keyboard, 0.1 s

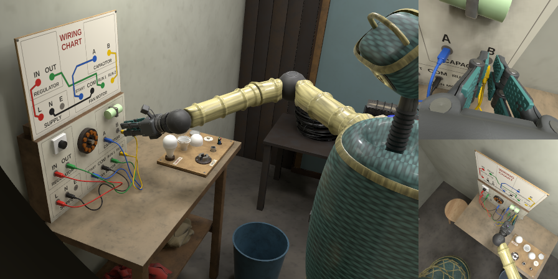R -267 719 1380, -84 36 41, 44 -1 90, 11. Camera 907, 2 48 88, 100 -5 0

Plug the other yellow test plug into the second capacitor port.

> a2 w1 x5
